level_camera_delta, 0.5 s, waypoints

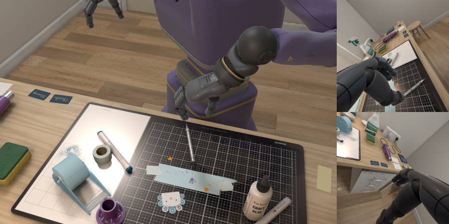R -199 438 881, 0 100 0, -88 0 -47, 83, tips 17 -11 104, 26 92 107, 7 92 107. L 63 467 489, 0 100 1, 100 0 9, 40, tips 17 -12 106, 26 -68 106, 7 -68 106. Camera 1338, 0 69 72, 100 0 0

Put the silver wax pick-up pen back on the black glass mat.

R500500500500500500500 L506469505500500500500t500501500i500500500m500500500
